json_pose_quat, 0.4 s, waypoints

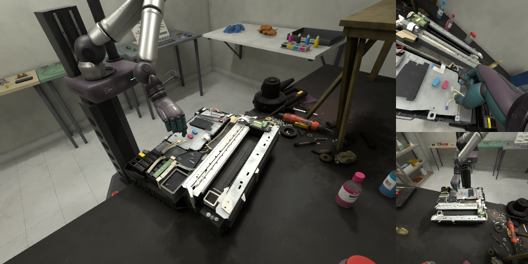R 516 -8 133, 8 -2 -100, 97 -21 9, 16, tips 15 25 124, 15 68 125, 6 43 74, -10 40 66, -22 39 59. Base. Camera 954 -384 583, -53 57 -63, 79 61 -11
{"arm": {"position": [0.516, -0.008, 0.133], "rotation": [0.035, 0.779, 0.626, 0.026], "gripper": 0.016, "thumb": [0.015, 0.025, 0.124], "index": [0.015, 0.068, 0.125], "middle": [0.006, 0.043, 0.074], "ring": [-0.010, 0.040, 0.066], "little": [-0.022, 0.039, 0.059]}, "base": [0.000, 0.000, 0.000]}

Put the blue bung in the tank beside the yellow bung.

{"arm": {"position": [0.531, 0.054, 0.121], "rotation": [0.035, 0.784, 0.619, 0.027], "gripper": 0.015, "index": [0.015, 0.068, 0.126], "little": [-0.021, 0.039, 0.059]}}
